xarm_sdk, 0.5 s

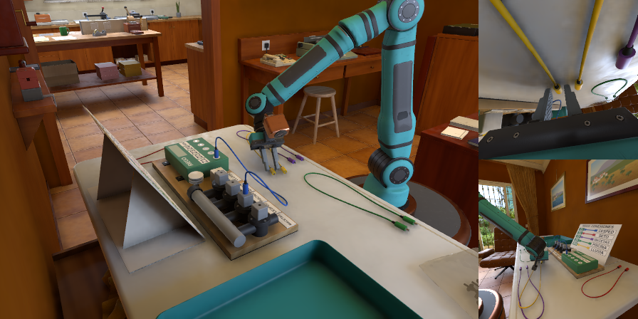R 607 69 20, 3 71 -71, -100 4 0, 24. Camera 980 999 558, -24 -86 -46, -96 27 -1
arm.set_servo_cartesian([607.0, 68.9, 19.7, 179.8, 45.1, -92.7])
arm.set_gripper_position(182)

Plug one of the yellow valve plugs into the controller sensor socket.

arm.set_servo_cartesian([606.5, 69.6, 16.5, 179.8, 45.0, -92.7])
arm.set_gripper_position(0)
